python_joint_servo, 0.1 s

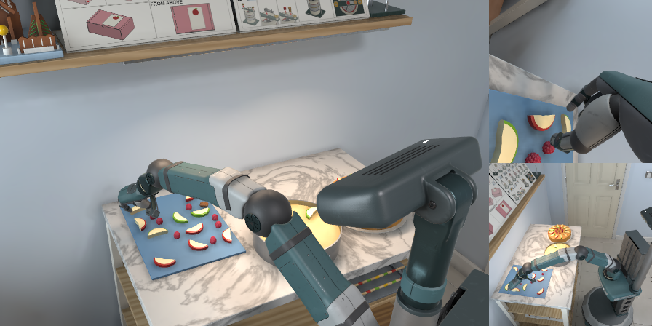R joints 0 45 60 30 -40, 818 -4 64, 24 -38 -89, 85 52 1, 26, tips 15 18 125, 15 75 126, 7 43 74. Torso joints 470. Base. Camera -200 635 894, 59 -63 -50, -72 -69 1
arm.servo_j([-0.008, 0.779, 1.048, 0.526, -0.697])
arm.gripper.move(0.026)
arm.move_thumb(0.015, 0.018, 0.125)
arm.move_index(0.015, 0.075, 0.126)
arm.move_middle(0.007, 0.043, 0.074)
torso.move(0.470)
base.move(0.000, 0.000, 0.000)

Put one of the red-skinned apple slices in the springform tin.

arm.servo_j([-0.008, 0.781, 1.070, 0.500, -0.696])
